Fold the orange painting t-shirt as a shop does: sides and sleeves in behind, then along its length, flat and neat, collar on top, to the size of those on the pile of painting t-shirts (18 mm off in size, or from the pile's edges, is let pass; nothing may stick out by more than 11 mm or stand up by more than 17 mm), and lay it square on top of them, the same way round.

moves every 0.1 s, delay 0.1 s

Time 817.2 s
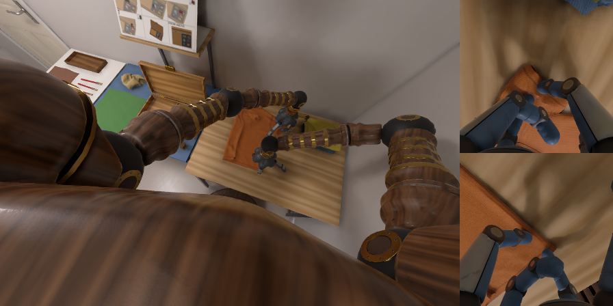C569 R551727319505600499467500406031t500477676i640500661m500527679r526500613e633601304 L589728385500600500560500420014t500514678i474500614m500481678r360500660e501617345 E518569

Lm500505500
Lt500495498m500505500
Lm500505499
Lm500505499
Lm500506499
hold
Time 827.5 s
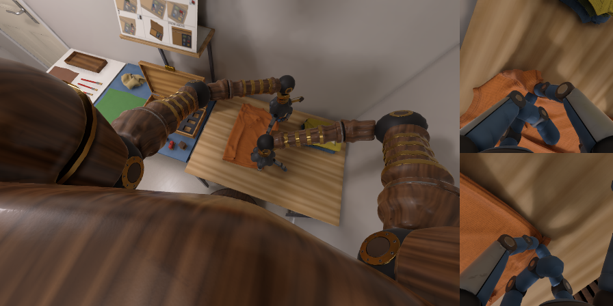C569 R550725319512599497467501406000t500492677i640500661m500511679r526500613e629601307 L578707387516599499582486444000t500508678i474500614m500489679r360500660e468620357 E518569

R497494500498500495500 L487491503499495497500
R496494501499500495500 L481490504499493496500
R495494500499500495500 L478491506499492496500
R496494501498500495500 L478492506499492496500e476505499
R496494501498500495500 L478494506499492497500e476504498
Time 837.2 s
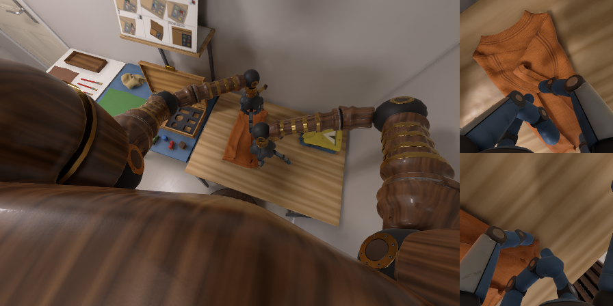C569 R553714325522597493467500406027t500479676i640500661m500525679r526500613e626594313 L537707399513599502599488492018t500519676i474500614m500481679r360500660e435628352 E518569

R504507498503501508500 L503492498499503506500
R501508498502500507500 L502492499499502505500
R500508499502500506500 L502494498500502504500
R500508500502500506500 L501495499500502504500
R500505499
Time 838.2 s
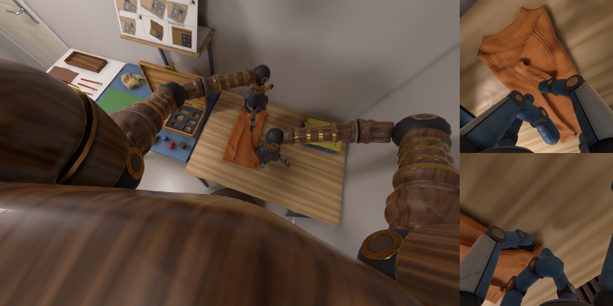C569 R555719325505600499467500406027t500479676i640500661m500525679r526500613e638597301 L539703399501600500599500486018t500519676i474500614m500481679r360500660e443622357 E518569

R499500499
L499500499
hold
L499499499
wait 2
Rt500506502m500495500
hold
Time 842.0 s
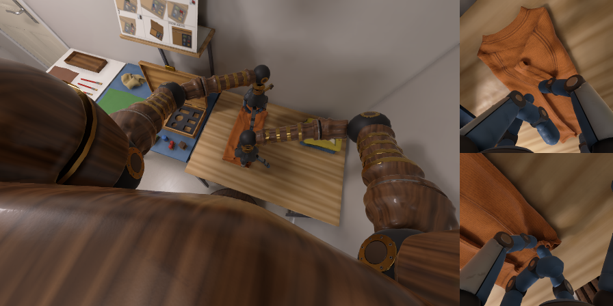C569 R526726325505600498467500406007t500488677i640500661m500515679r526500613e615610312 L539703399501600500599499486018t500519676i474500614m500481679r360500660e443622357 E518569

R486500498
R487499498
R489498498
R491496499
R493494499
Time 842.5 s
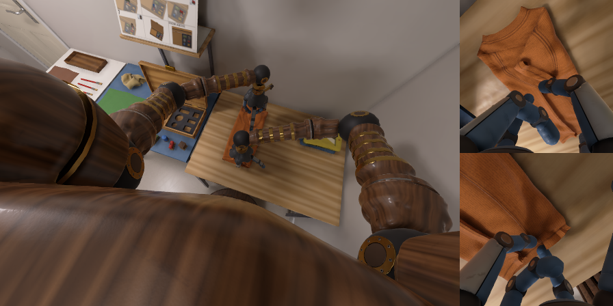C569 R519725325505600498467500406007t500488677i640500661m500515679r526500613e610612315 L539703399501600500599499486018t500519676i474500614m500481679r360500660e443622357 E518569

R495492499
R496489500
R497487500
R498487499
R499492499
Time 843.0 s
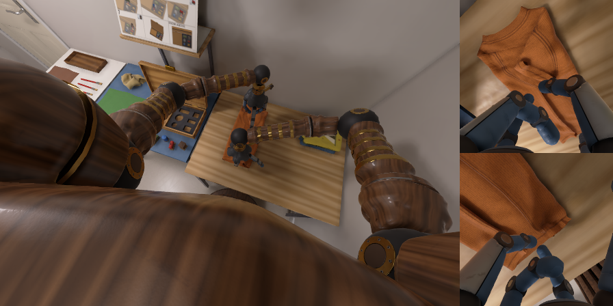C569 R516720325505600499467500406007t500488677i640500661m500515679r526500613e608610316 L539703399501600500599499486018t500519676i474500614m500481679r360500660e443622357 E518569

hold
hold
Lt500508501m500495500
hold
Lt500506500m500495500
Lm500494500
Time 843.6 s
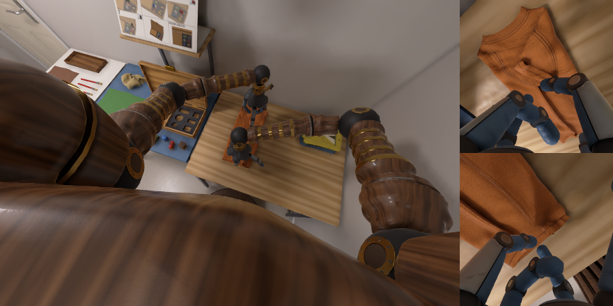C569 R516719325505600499467500406007t500488677i640500661m500515679r526500613e608610316 L539703399501600500599499486027t500525677i474500614m500478678r360500660e443622357 E518569

Lm500494500
hold
hold
hold
hold
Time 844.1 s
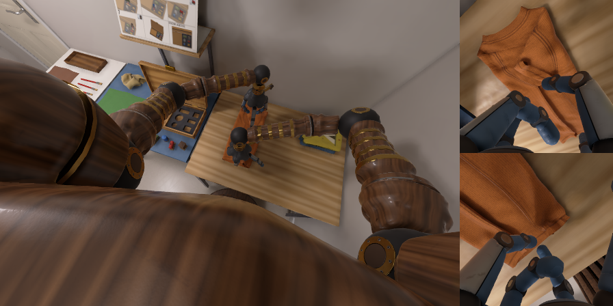C569 R516719325505600498467500406007t500488677i640500661m500515679r526500613e608610316 L539703399501600500599499486036t500526677i474500614m500471678r360500660e443622357 E518569

R501497499 L502501499500505500500
R503495498500500501500 L504502500500509500500
R504495498 L505502500500511500500e509493506
R504494498501500501500 L506503499500512500500
R504493498501500501500 L506503500500513500500
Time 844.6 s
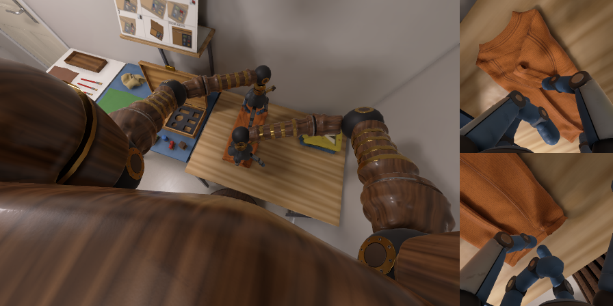C569 R517717325504600499467500406007t500488677i640500661m500515679r526500613e610609316 L541704399500600500596499472036t500526677i474500614m500471678r360500660e444621358 E518569

R506493498500500501500 L506504500500514500500
R506493498500500502500 L506504500500514500500
R506494498 L506504499500515500500
R507494498501500502500 L505504499501515500500
R507494497 L505505500501515500500e509494503
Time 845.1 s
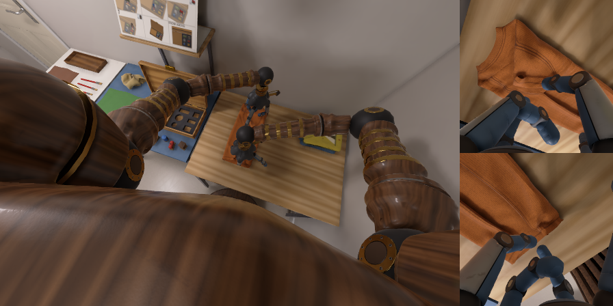C569 R520714324501600500467500406007t500488677i640500661m500515679r526500613e615607314 L544707399500600500585500447036t500526677i474500614m500471678r360500660e448619359 E518569

R508495497500500502500 L505506500500516500500e510494503
R508497497500500502500 L505506500500516500500e510496502
R508498496501500502500 L504506500500516500500e509497502
R508498496 L504506500500516500500e509497501
R508498497501500501500 L504506499500516500500e509498500
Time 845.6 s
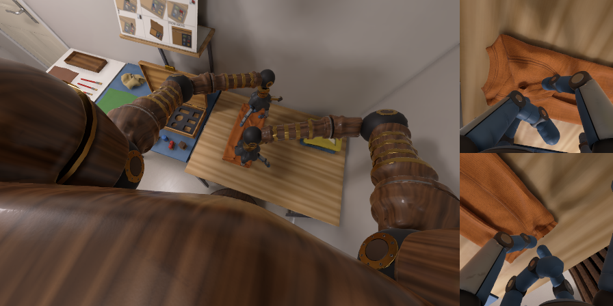C569 R524712323497600501467500406007t500488677i640500661m500515679r526500613e622605311 L546711400500600500565500424036t500526677i474500614m500471678r360500660e452617361 E518569

R508498496500500502500 L504506500500516500500e509498500
R508499496500500502500 L503506500500515500500e509498500
R508499497 L502506500500515500500e508498500
R508499496501500501500 L502506500500514500500
R507499496501500502500 L503506499500513500500
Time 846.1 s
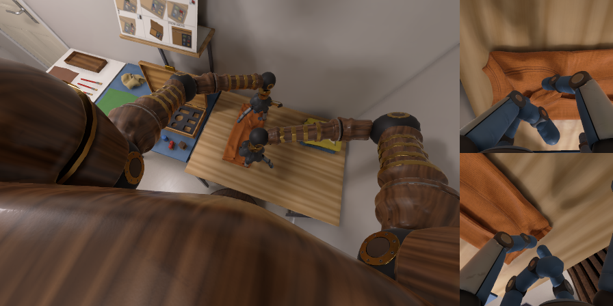C569 R529711322494600502467500406007t500488677i640500661m500515679r526500613e628603307 L548715401500600500539500408036t500526677i474500614m500471678r360500660e455616361 E518569

R507499497 L502505499500513500500
R506500497500500501500 L501505500500512499500
R505500497 L501505500500511499500
R504499498500500501500 L501505499500510500500
R502499498 L500502499500506500500
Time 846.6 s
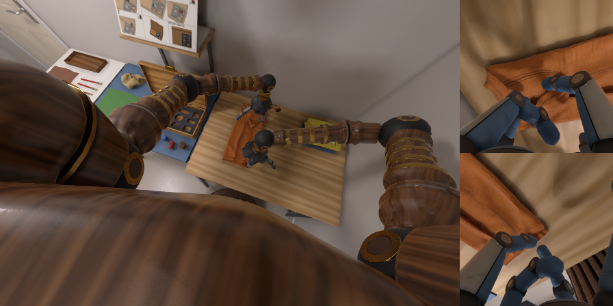C569 R532711321492600502467499406007t500488677i640500661m500515679r526500613e632603304 L549719401500600499517499401036t500526677i474500614m500471678r360500660e458616361 E518569

hold
hold
L499499499501500500500
hold
hold
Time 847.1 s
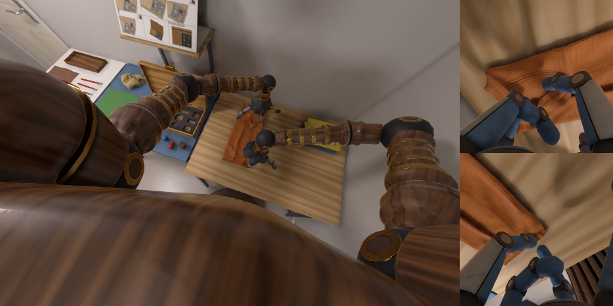C569 R533711320491600502467499406007t500488677i640500661m500515679r526500613e634602303 L549719401500600500513500401036t500526677i474500614m500471678r360500660e458616361 E518569

L498504499
L497508499
L496507498e504501499
L496505498
L494502498
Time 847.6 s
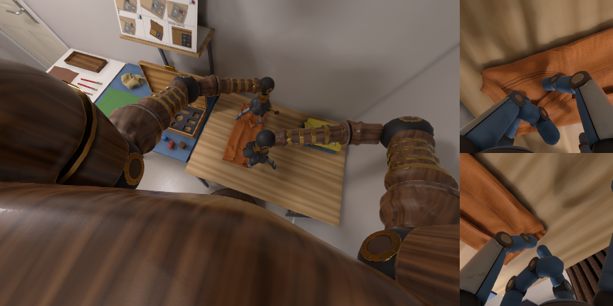C569 R533711320491600502467499406007t500488677i640500661m500515679r526500613e633603303 L548722401500600500513500401036t500526677i474500614m500471678r360500660e458617360 E518569

L491501497
L489500498
L488499498
L489499497
L489500497
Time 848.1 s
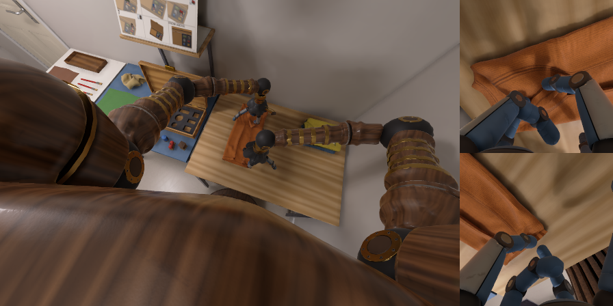C569 R533711320491600502467499406007t500488677i640500661m500515679r526500613e634603303 L543723400500600500513500401036t500526677i474500614m500471678r360500660e453618360 E518569

L489499497
L488498498
L488499498
L489499497e494499501
L489499498e494497502
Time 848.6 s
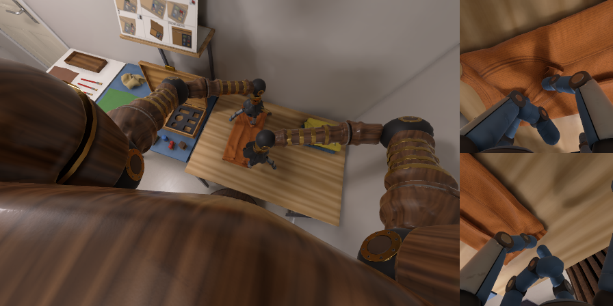C569 R533711320491600502467499406007t500488677i640500661m500515679r526500613e634602303 L537723399500600500513500401036t500526677i474500614m500471678r360500660e447619359 E518569

L488498498
L488499497
L488499497
L488499497
L488499497
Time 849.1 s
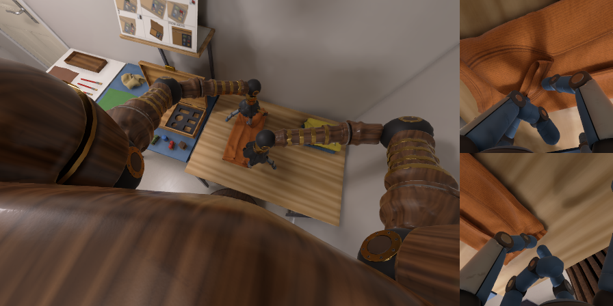C569 R533711320491600502467499406007t500488677i640500661m500515679r526500613e634602303 L531723398500600500514500401036t500526677i474500614m500471678r360500660e440618359 E518569

L488499497
L488499498
L489499498
L490499498
L492499498
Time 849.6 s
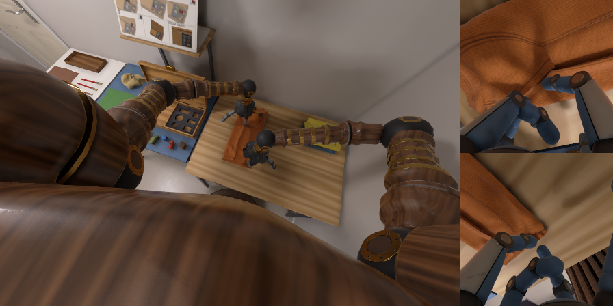C569 R533711320491600502467499406007t500488677i640500661m500515679r526500613e634602303 L525722397500600500513500401036t500526677i474500614m500471678r360500660e434619358 E518569

L493497498
L494494498
L495492498
L496491498e498494504
L497489499
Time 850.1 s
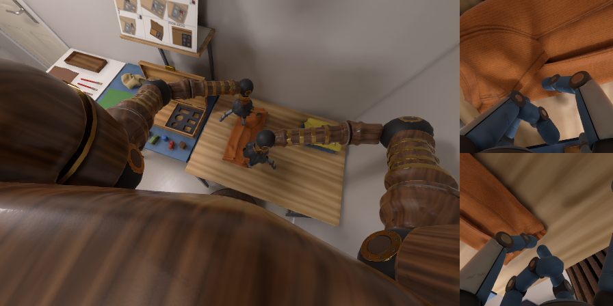C569 R533711320491600502467499406007t500488677i640500661m500515679r526500613e634602303 L521720397500600500513500401036t500526677i474500614m500471678r360500660e430619357 E518569

L497488499
L498489499
L499493499
hold
hold
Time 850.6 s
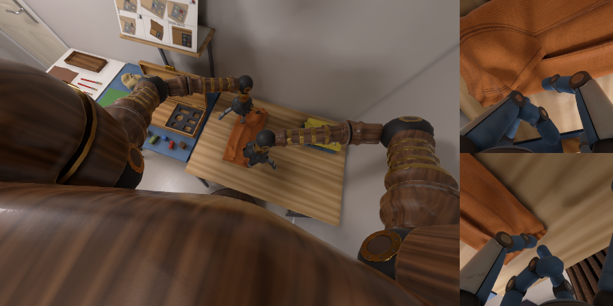C569 R533711320491600502467499406007t500488677i640500661m500515679r526500613e634602303 L520715397500600500513500401036t500526677i474500614m500471678r360500660e427616359 E518569

hold
Rt500490502m500505501
hold
Rt500490501m500505500
Rt500490501m500505500
Rm500505500
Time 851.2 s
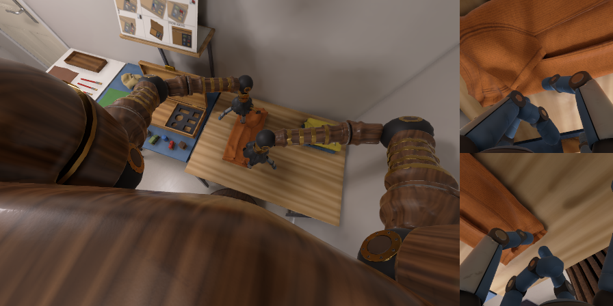C569 R533711320491600502467499406021t500478678i640500661m500519680r526500613e634602303 L520715397500600500513500401036t500526677i474500614m500471678r360500660e427616359 E518569

Rt500497499m500505500
Rt500501498m500505500
Rt500502498m500505500
Rm500505500
Rt500501499m500504499
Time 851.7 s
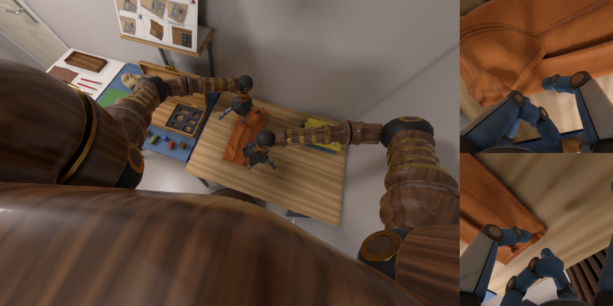C569 R533711320491600502467499406033t500473677i640500661m500526680r526500613e634602303 L520715397500600500513500401036t500526677i474500614m500471678r360500660e427616359 E518569

hold
hold
R500500499 L497497494500501500500
R500501499 L494494489500502500500
R500501499 L493492486500503499500
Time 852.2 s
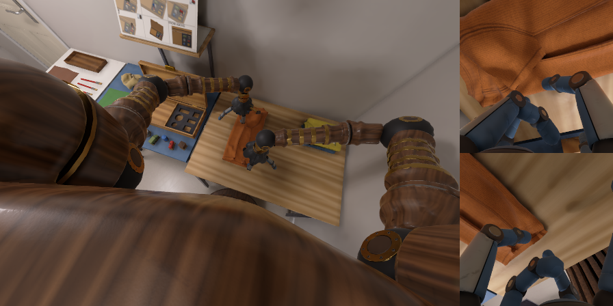C569 R533711320491600502467499406036t500474676i640500661m500530679r526500613e634602303 L520715396500600500513500401036t500526677i474500614m500471678r360500660e426616358 E518569

R499501499 L492492485500504499500
R499502500 L491493484500504500500e489497498
R499502500 L491493482499504500500e488496498
R500502499 L491493480499504499500e487498497
R500503499501500500500 L491494479499504499500e486499496
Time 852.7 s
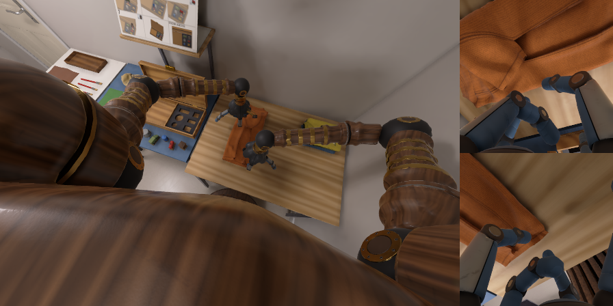C569 R533712321491600502467499406036t500474676i640500661m500530679r526500613e633603303 L515712388501600500506500400036t500526677i474500614m500471678r360500660e418615357 E518569

R500503499 L490496477500505499500e486500495
R499502499 L490498476500505499500e487501494
R499502500 L490499474499505500500e487501494
R499503500 L490500473499505500500e487502493
R500503499 L490500472500505499500e487502493
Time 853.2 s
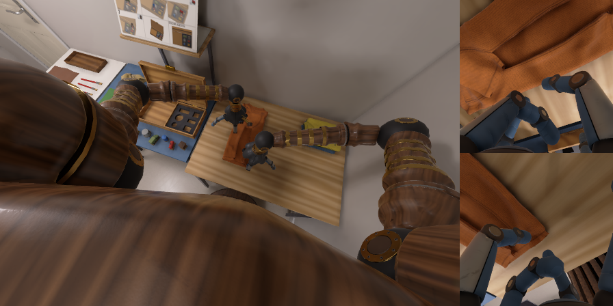C569 R532714321491600503467500406036t500474676i640500661m500530679r526500613e633604303 L510710375503600500497500400036t500526677i474500614m500471678r360500660e409615353 E518569

R500503499500500501500 L489500472500505499500e486501493
R499503500 L489500472499506499500e487500493
R499502500 L490501472499506499500e488500493
R500502499 L491501472499505499500
R500503499 L491501472499505500500
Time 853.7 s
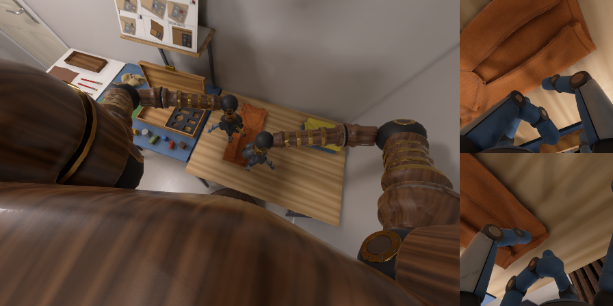C569 R532716321491600503467499406036t500474676i640500661m500530679r526500613e632605303 L505710360505600499486500401036t500526677i474500614m500471678r360500660e400615349 E518569

R500503500 L491501474500505500500
R499503499 L492502475500505499500
R499502499 L493503477499505499500
R500502499 L493504478499505499500e495499497
R500502500 L494507480500505500500
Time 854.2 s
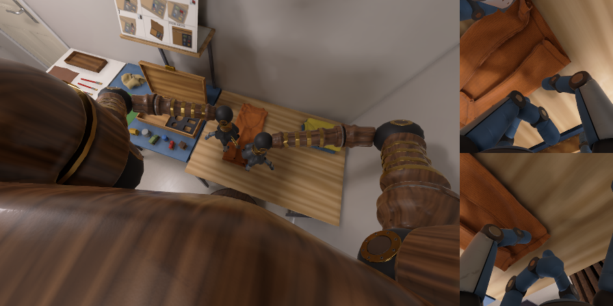C569 R532718322491600503467499406036t500474676i640500661m500530679r526500613e632606303 L500712346507600498477500403036t500526677i474500614m500471678r360500660e394617344 E518569

R500502499 L495509481500504500500
R500502499 L496510482500503499500
R500502499 L496510484500503499500
L497509486499503500500
R500501499501500501500 L498507489500503500500
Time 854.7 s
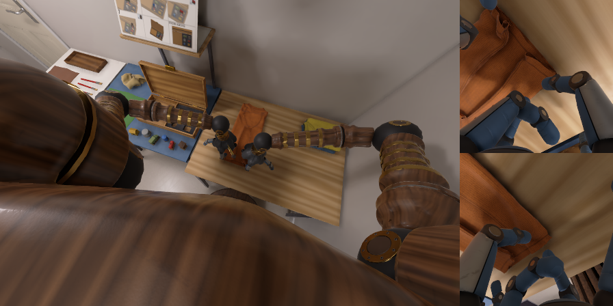C569 R531719322491600503467499406036t500474676i640500661m500530679r526500613e631607303 L497717337508600498469500405036t500526677i474500614m500471678r360500660e392618341 E518569

L499504493
hold
hold
hold
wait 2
L501499500
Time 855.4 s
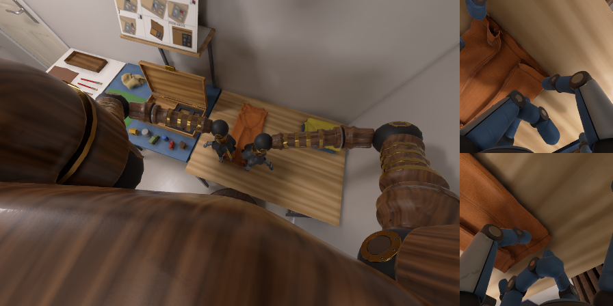C569 R531719322490599503467500406036t500474676i640500661m500530679r526500613e632608302 L497719334508600497467500406036t500526677i474500614m500471678r360500660e392619341 E518569

hold
hold
hold
R500500499 L500501499
R500502499 L500503499
R500504500 L501504499
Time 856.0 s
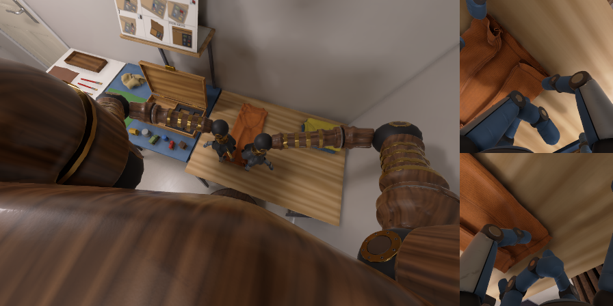C569 R531720322490599503467500406036t500474676i640500661m500530679r526500613e632608302 L497720334508600497467500406036t500526677i474500614m500471678r360500660e392619341 E518569

R501505501 L501504499
R501505501 L501504499
R501505500 L501505500
R500505500 L501505500
R500505500 L500505499
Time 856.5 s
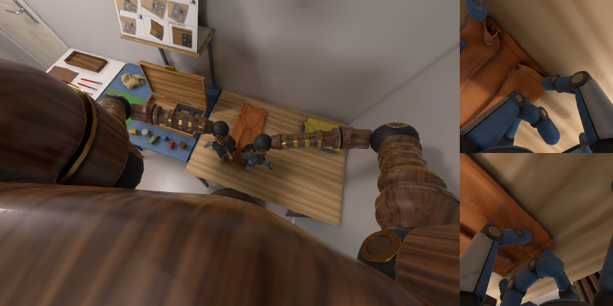C569 R531723323490599503467500406036t500474676i640500661m500530679r526500613e631609302 L497722335508600497467500406036t500526677i474500614m500471678r360500660e393620340 E518569

R501505500 L500504499
R501505500 L501504499
R500504500 L501505499
R500504500 L500505500
R501504500 L500504500
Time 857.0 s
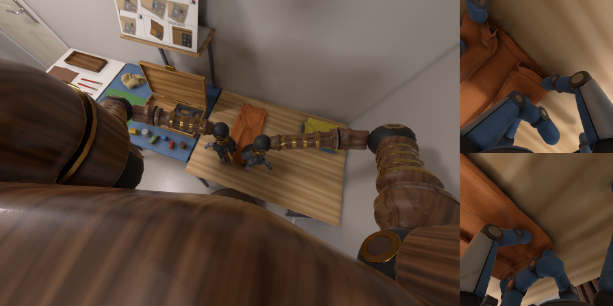C569 R531726323490599503467500406036t500474676i640500661m500530679r526500613e630610302 L497725335508600497467500406036t500526677i474500614m500471678r360500660e393622340 E518569

hold
hold
R500500499
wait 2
L500500499
R500500499 L500501499
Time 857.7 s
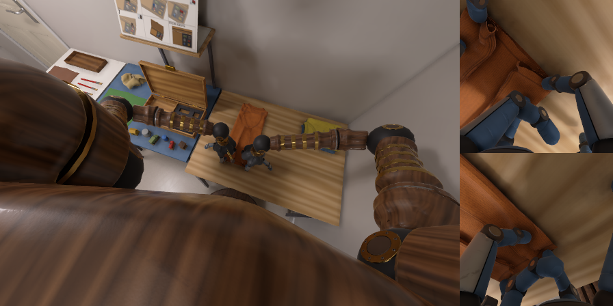C569 R531727324490599503467500406036t500474676i640500661m500530679r526500613e630611302 L497726335508600497467500406036t500526677i474500614m500471678r360500660e393622339 E518569

R500502499 L501502499
R500502499
R500502499 L500501498
R500502500 L500502499
R500503499 L501502499
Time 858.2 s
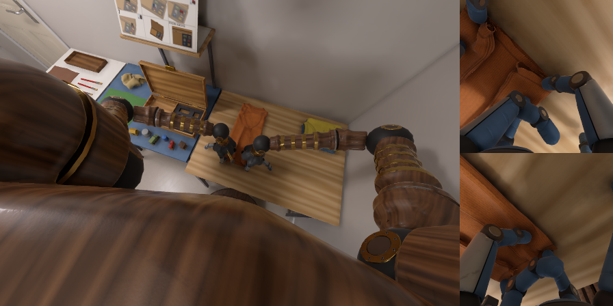C569 R531728324490599503467500406036t500474676i640500661m500529678r526500613e630611302 L497727335508600497467500406036t500526677i474500614m500471678r360500660e394622339 E518569

L501502499
hold
R501501500 Lm500499501
L500502499
R500502499
R500502499
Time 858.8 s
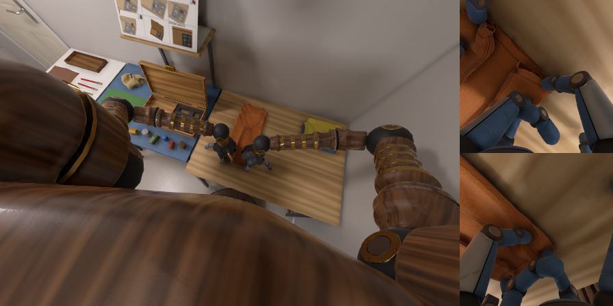C569 R531728324490599503467499406035t500475676i640500661m500529678r526500613e630611302 L497728335508600498467500406035t500526676i474500614m500471678r360500660e394623339 E518569

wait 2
Lt500495503m500505500
L500501499499500500500
Lt500495503m500505500
Lt500494502m500505500
Lt500492500m500505500
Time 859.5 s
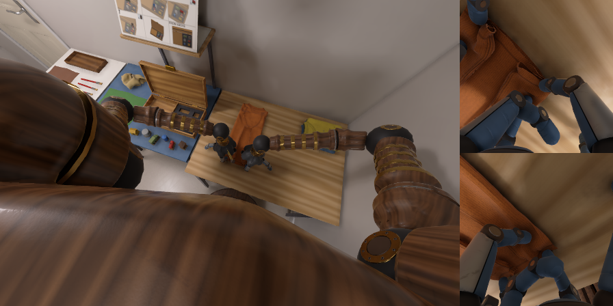C569 R531728324490599503467499406035t500475676i640500661m500528678r526500613e630612302 L497727335508600497467499406024t500519679i474500614m500476678r360500660e394623339 E518569

L500503500t500489497m500505500
Lt500488495m500505500
Lm500505500
Lm500505500
Lm500505500
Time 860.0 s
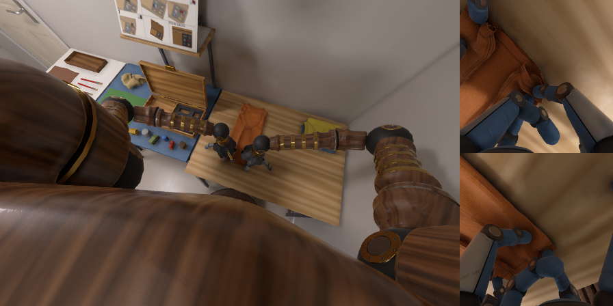C569 R531728324490599503467499406035t500475676i640500661m500529678r526500613e629612302 L498728335508600497467500406002t500504675i474500614m500483678r360500660e394623339 E518569

Lm500505499
Lm500505499
Rt500505503m500495500 Lm500506499
hold
Rt500505503m500495500 Lm500507498
Rt500505502m500495500 Lm500508497
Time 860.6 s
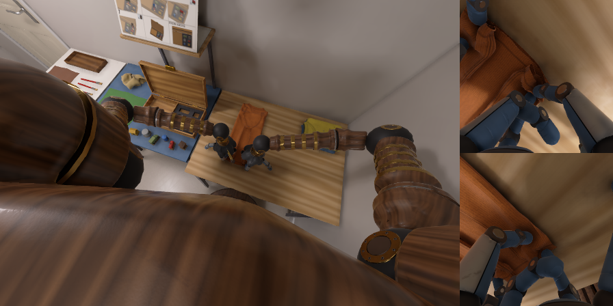C569 R531728324490599503467500406027t500479678i640500661m500526678r526500613e630611302 L498727335508600497467500406000t500506676i474500614m500486679r360500660e394623339 E518569

Rt500507500m500495500
Rt500510498m500495500
Rt500512496m500495500
Rm500495500
Rm500495500
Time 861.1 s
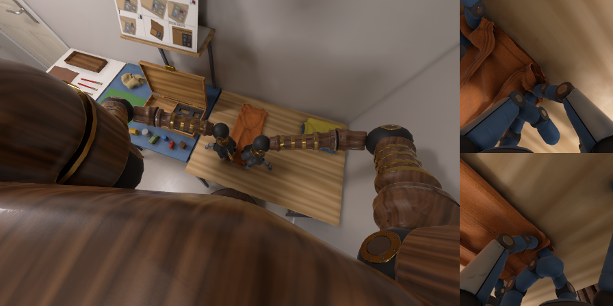C569 R531728324490599504467500406008t500492677i640500661m500519678r526500613e629612302 L498727335508600497467500406000t500506676i474500614m500487679r360500660e394623339 E518569

Rm500495500
Rm500495499
Rm500495499
Rm500495499
Rm500495499
Rm500494499
Rm500494499
Rm501493498
Rm501492497
Rm501491496
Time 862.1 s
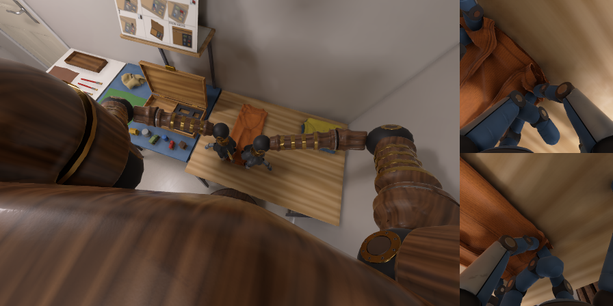C569 R531727324489599503467499406002t500492677i640500661m499514679r526500613e630611302 L498727335508600497467500406000t500506676i474500614m500487679r360500660e394623339 E518569

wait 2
R501500499501499499500 L500499499
R501496499 L500496499
R501492499 L500492500
R501489500 L500489500m500507496
R501487500 L501487501
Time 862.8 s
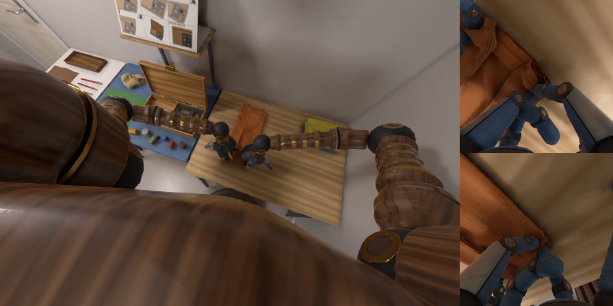C569 R531725324490599504468500405002t500492677i640500661m500513680r526500613e630610302 L497725335508600497467500406000t500507676i474500614m500487679r360500660e393622339 E518569

R501486501 L501486502
R502487502 L501486503
R502487503 L502487503
R502488503 L502488503
R502489504 L502490504
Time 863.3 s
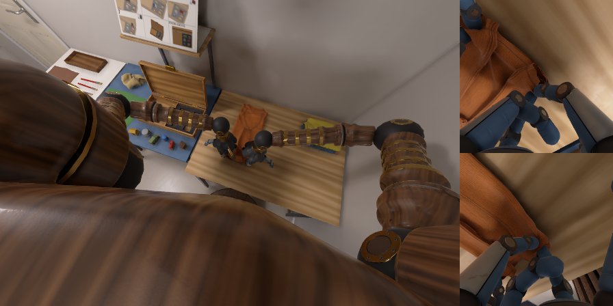C569 R532718325490599504468500405002t500492677i640500661m500513680r526500613e632606303 L498718337508600497467500406000t500507676i474500614m500487679r360500660e393619341 E518569

R502491504 L501492503
R502494503 L501493503
R501497500
hold
hold
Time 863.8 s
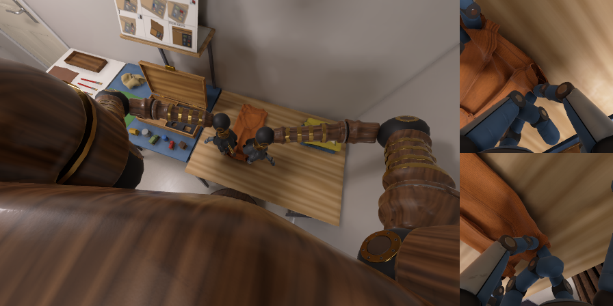C569 R533715327490599504468500405002t500492677i640500661m500513680r526500613e633603304 L498715339508600497467499406000t500507676i474500614m500487679r360500660e392617342 E518569

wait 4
R501496501 L501495500
R501492503 L502492502
R502490503 L502490503e502493506
R502490503 L502490504
R502489504 L502489504
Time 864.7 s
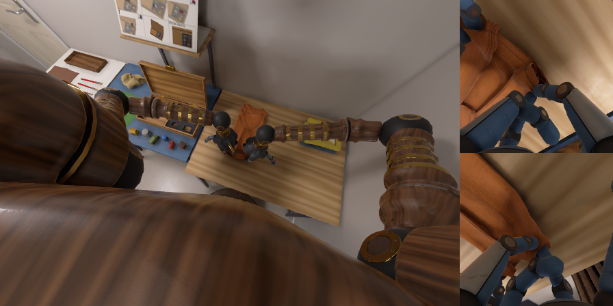C569 R533712328490599504468500405002t500492677i640500661m500513680r526500613e633601304 L499712340508600497467500406000t500507676i474500614m500487679r360500660e393616343 E518569

R502489505 L502489505
R503489505 L502489505
R503488506 L503489506
R503488507 L503488507
R503488507 L503488507
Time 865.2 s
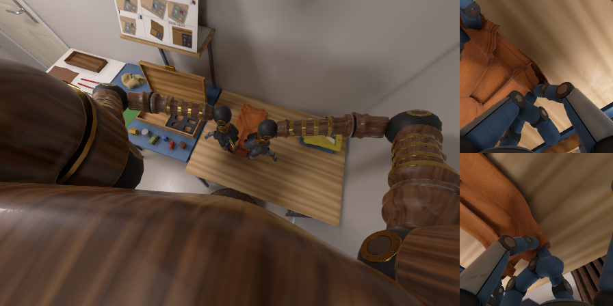C569 R534706331490599504468500405002t500492677i640500661m500513680r526500613e635597305 L500706343508600497467500406000t500507676i474500614m500487679r360500660e393613346 E518569

R503488508 L504488508
R503488509 L504488509
R504489509 L504489509
R504489509 L504489510
R505489511 L504489511e504491508
